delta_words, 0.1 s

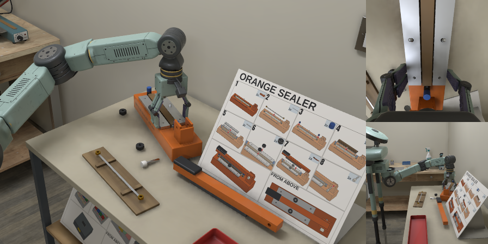R -13 720 1160, 0 100 0, 91 0 41, 86. Base. Camera 1630, 2 53 85, 100 -3 0

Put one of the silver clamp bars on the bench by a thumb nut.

R up 7 tipaway 0 close 6 B500500500
